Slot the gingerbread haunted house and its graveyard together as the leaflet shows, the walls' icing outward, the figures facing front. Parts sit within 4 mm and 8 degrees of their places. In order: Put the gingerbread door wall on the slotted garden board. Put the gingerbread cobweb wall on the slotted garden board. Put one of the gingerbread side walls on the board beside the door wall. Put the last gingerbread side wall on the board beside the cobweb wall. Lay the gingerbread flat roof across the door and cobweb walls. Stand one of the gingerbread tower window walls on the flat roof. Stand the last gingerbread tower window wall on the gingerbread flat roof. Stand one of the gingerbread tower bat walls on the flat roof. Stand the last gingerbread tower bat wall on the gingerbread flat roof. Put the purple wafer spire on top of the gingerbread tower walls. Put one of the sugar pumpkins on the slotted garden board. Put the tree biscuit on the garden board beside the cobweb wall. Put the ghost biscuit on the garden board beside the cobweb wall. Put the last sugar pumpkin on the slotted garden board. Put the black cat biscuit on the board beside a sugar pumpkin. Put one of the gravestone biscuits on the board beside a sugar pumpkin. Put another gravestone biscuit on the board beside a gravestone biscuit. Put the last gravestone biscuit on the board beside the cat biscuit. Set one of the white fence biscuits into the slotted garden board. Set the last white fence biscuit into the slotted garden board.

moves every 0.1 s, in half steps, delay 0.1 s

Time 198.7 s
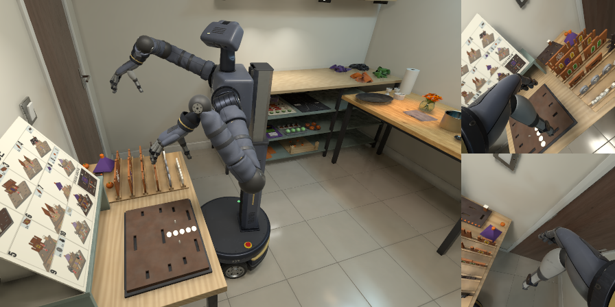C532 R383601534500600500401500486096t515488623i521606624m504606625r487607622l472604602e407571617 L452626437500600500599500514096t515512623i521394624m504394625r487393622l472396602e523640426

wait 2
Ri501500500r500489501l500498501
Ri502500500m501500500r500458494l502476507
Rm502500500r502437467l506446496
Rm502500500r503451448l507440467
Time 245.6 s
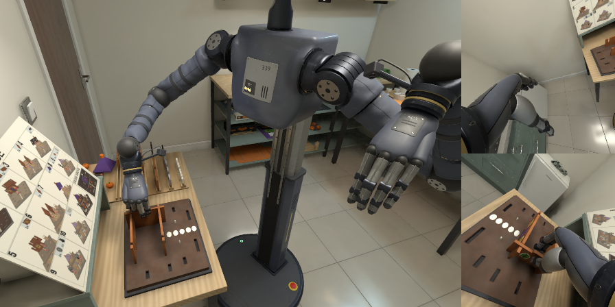C532 R433661404501600500537500407002t515537624i523555625m507554625r490543556l478541551e428596503 L567571339500600500572500569096t515512623i521394624m504394625r487393622l472396602e631585371

hold
R499504502t500509497i500495498m499495497
Rt500503499i500498499m500498499
Rt500499500i500501500m500501500
R500502500t500498500i500502500m500502500
R500498500t500497500i500504500m500504500
R500492500t500496500i500504500m500504500
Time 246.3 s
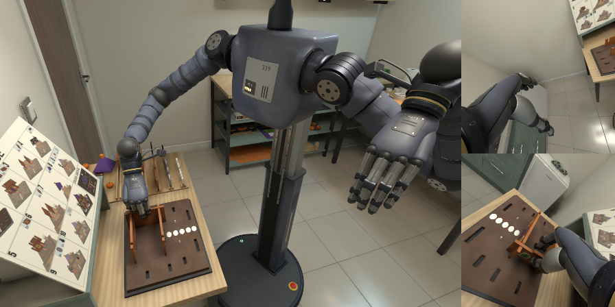C532 R433661404501600500537500407006t515535625i524556625m507556625r490543556l478541551e428596503 L567571339500600500572500569096t515512623i521394624m504394625r487393622l472396602e631585371

R500476500t500494500i500508500m500509500r500500503l500500503
R499460504501498498500i500507500r500499504l500499503
R493440519501490498500r500498507l501498506
R484430541501480498500r500499504l500499503
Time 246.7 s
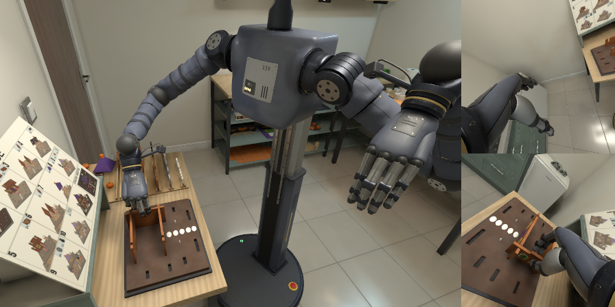C532 R433656405501600500537500407020t515529625i524564625m507564625r490542559l478541553e427595504 L567571339500600500572500569096t515512623i521394624m504394625r487393622l472396602e631585371

R472452575502466497500r500501503l500500503
R461484606504452495500r500500502l500500502
R454500621503444492500r500500502
R455506624505442494500
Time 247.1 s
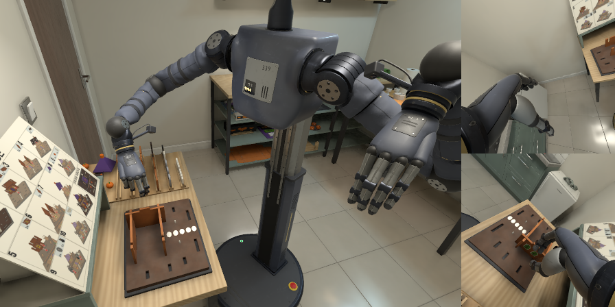C532 R428646420502600502558501419022t515528625i524565625m507566625r490541564l478540558e424586513 L567571339500600500572500569096t515512623i521394624m504394625r487393622l472396602e631585371

R456506623506442495500r500499501l501500501
R457506621506442495500r500499501
R457506621506442495500r500499501
R457506621508442496500
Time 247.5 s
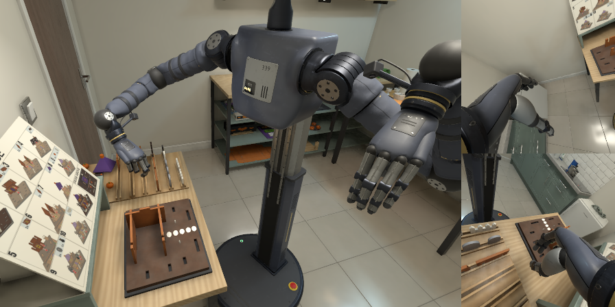C532 R418647446504600507587500451022t515528625i524565625m507566625r490540565l479540559e423581521 L567571339500600500572500569096t515512623i521394624m504394625r487393622l472396602e631585371

R456506623510442497500
R455508624508442499500
R457508624508442499500e499470524
R460508621508442499500
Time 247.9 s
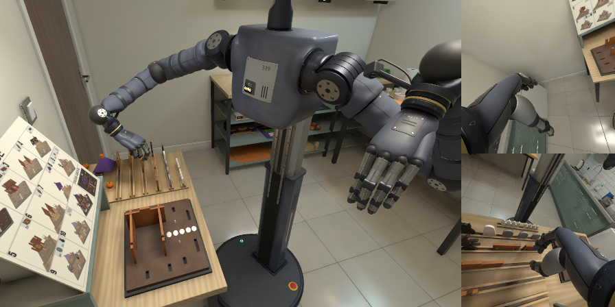C532 R409648473501599512600500492022t515528625i524565625m507566625r490540566l479540559e423576526 L567571339500600500572500569096t515512623i521394624m504394625r487393622l472396602e631585371

R462512612507448501500
R467520596506456502500
R479532560504472501500
R493536525503488500500
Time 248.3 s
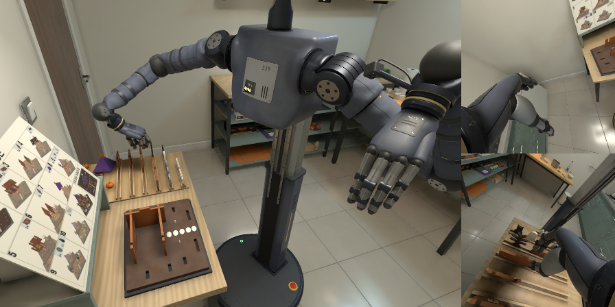C532 R400651496495599516596500529022t515528625i524565625m507566625r490540566l479540559e424571532 L567571339500600500572500569096t515512623i521394624m504394625r487393622l472396602e631585371

R498524506
R499508502502498501500
hold
hold
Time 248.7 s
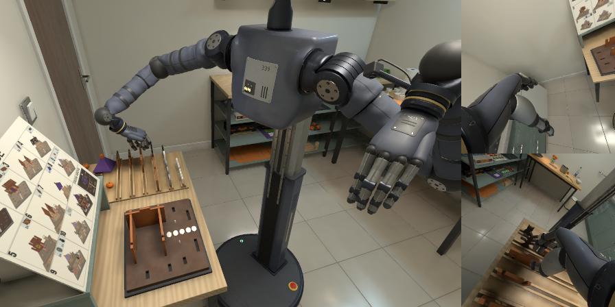C532 R399656499494598516594499535022t515528625i524565625m507566625r490540566l479540559e424573531 L567571339500600500572500569096t515512623i521394624m504394625r487393622l472396602e631585371

hold
R500500500
R500506497t500506500i500495500m500496500
R500518497
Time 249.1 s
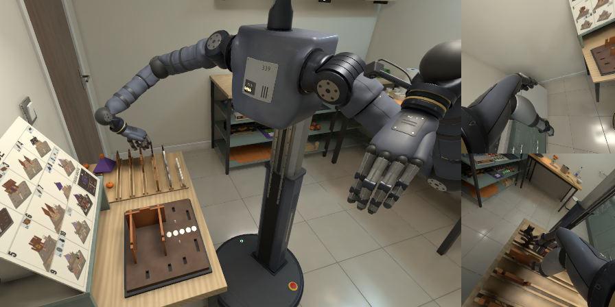C532 R399656500494598517594500535022t515528625i524565625m507565625r490540566l479540559e424573531 L567571339500600500572500569096t515512623i521394624m504394625r487393622l472396602e631585371

R501528498500502500500t500506500i500495500m500496500
R500532500t500505500i500495500m500496500
R500528500t500505500i500495500m500496500
R500520500t500505500i500495500m500495500
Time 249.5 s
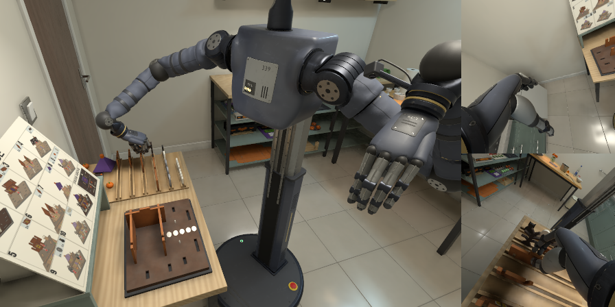C532 R399662499494598517594499534008t515536625i524558625m507560625r490540566l479540559e424577528 L567571339500600500572500569096t515512623i521394624m504394625r487393622l472396602e631585371

R500510500m500495500
R500504500t500500499i500500499m500495500
Rt500507498i499497499m499499499
Rt501513496i499495498m499498498r500501498l500500499
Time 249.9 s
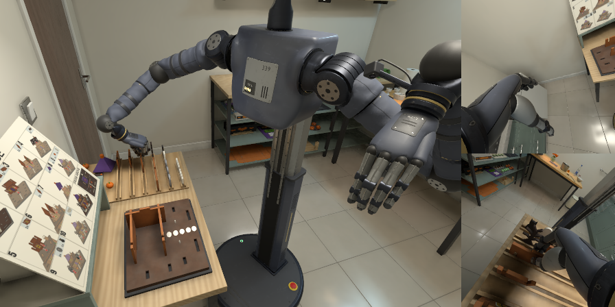C532 R399664499494598517594500534004t515537625i524556626m507556626r490540566l479540559e424577528 L567571339500600500572500569096t515512623i521394624m504394625r487393622l472396602e631585371

Rt501517495i499493498m499496497r500500497l500500497
Rm500494497r500500497
Rt501514495i498492497r500500497l501500498
R500492500r500500497l501501498
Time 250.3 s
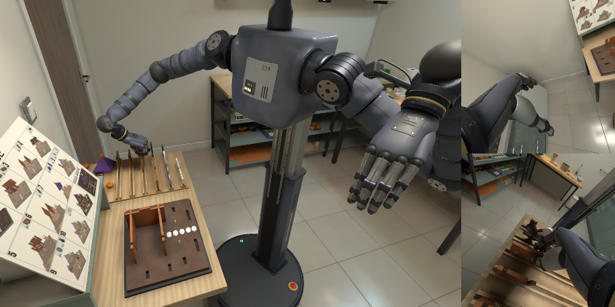C532 R399664499494598517594500534002t515539625i524556626m506557625r490540563l479540557e424577528 L567571339500600500572500569096t515512623i521394624m504394625r487393622l472396602e631585371

R500478500r500500497l501501498
R503456490500504500500
R509438472500510500500r500501497l500500498
R521438443500520500500
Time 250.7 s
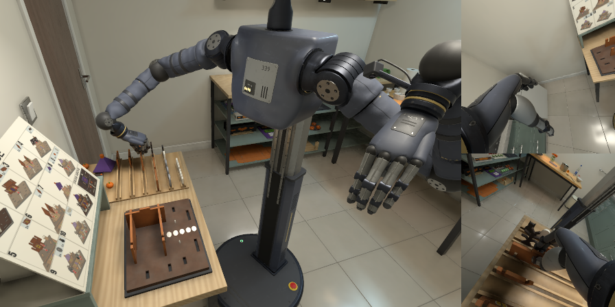C532 R399659498494598517594500533002t515539625i524556626m507557625r490540560l479541554e424575529 L567571339500600500572500569096t515512623i521394624m504394625r487393622l472396602e631585371

R531454410500534500500r500501498l500500498
R538468388500542500500
R541474382500542500500r499501499l500501499e489518459
R541476382500542500500e490518457
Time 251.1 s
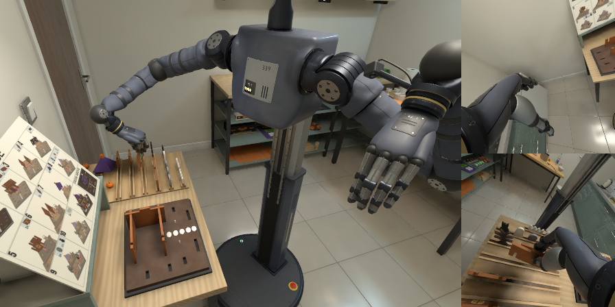C532 R406648481498598518599500511002t515539625i524556625m507557625r490541557l479541552e423575526 L567571339500600500572500569096t515512623i521394624m504394625r487393622l472396602e631585371

R541476385500544500500e492518458
R542476383498544499500r500501499l500501499
R542476383498544499500
R539476384500544500500
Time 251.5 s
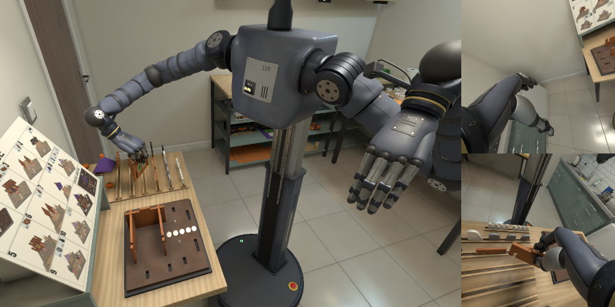C532 R415643455504598518598500479002t515539625i524556625m507557625r490542557l478542551e421579516 L567571339500600500572500569096t515512623i521394624m504394625r487393622l472396602e631585371

R539476384500544500500
R541476385498544499500
R541476385497544500500e498512450
R541476385499544502500
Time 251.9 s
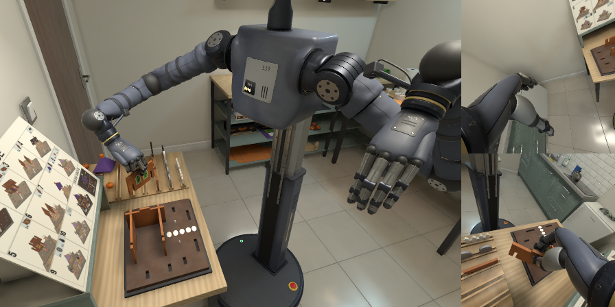C532 R424638430510598516586500449002t515539625i524556625m507557625r490543556l478542551e421584505 L567571339500600500572500569096t515512623i521394624m504394625r487393622l472396602e631585371

R541478385499544502500
R542482383499544502500
R542492383499544502500
R541502385497544500500
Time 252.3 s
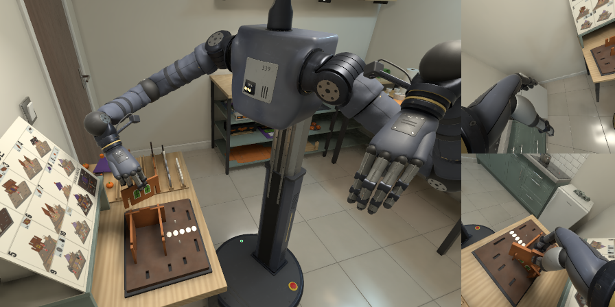C532 R433633405514598512565500424002t515539625i524556625m507557625r490543556l478542551e421587492 L567571339500600500572500569096t515512623i521394624m504394625r487393622l472396602e631585371

R539510391497542500500
R531514408499536502500e517508439
R524516430499526502500
R514520455499518502500
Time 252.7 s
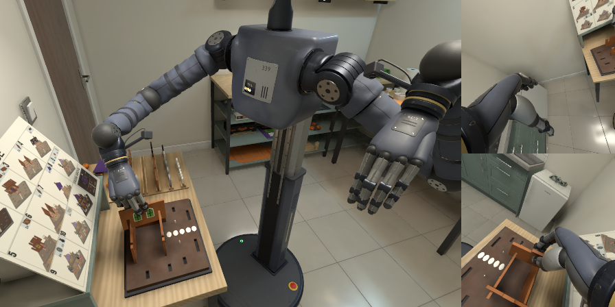C532 R443635379517598507537500407002t515539625i524556625m507557625r490543556l478542551e426590475 L567571339500600500572500569096t515512623i521394624m504394625r487393622l472396602e631585371

R507526481
R501522496499504502500
R500512500
hold
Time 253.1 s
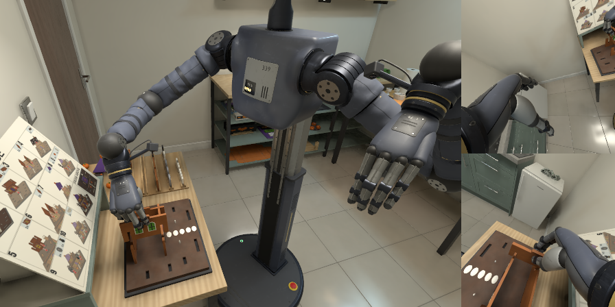C532 R444639375518598506531500405002t515539625i524556625m507557625r490543556l478542551e427592473 L567571339500600500572500569096t515512623i521394624m504394625r487393622l472396602e631585371

hold
hold
R499502502
R499506502498500499500
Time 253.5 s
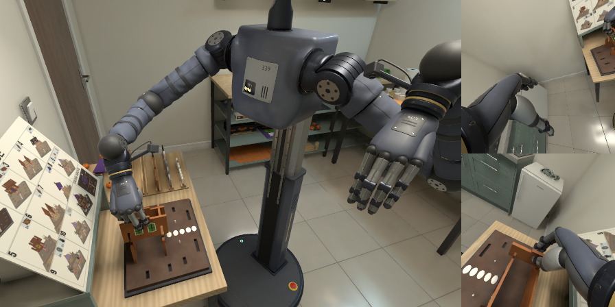C532 R444639375517598505531500405002t515539625i524556625m507557625r490543556l478542551e427592473 L567571339500600500572500569096t515512623i521394624m504394625r487393622l472396602e631585371

R497510500
R497512500498500499500
R500512500
R502510501
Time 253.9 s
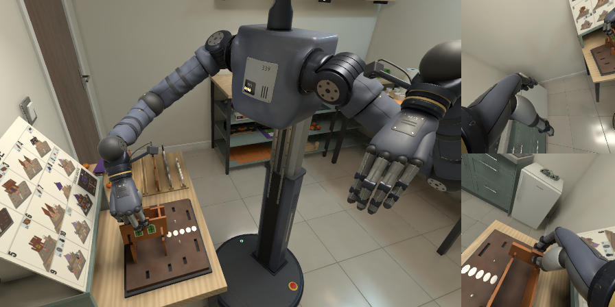C532 R444641375518598504531499405002t515539625i524556625m507557625r490543556l478542551e428593474 L567571339500600500572500569096t515512623i521394624m504394625r487393622l472396602e631585371

R502510501
R500512500
R500512500
R499510502
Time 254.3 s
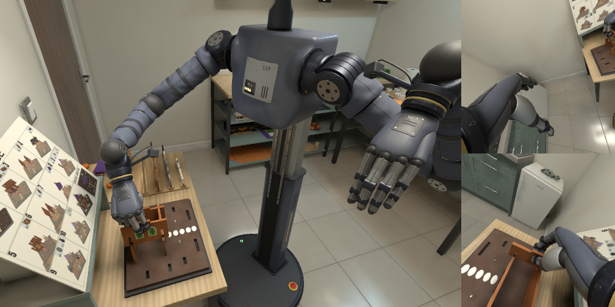C532 R444644375518598504531499405002t515539625i524556625m507557625r490543556l478542551e429594474 L567571339500600500572500569096t515512623i521394624m504394625r487393622l472396602e631585371

R499510502
R500510500
R500510500
R500512500
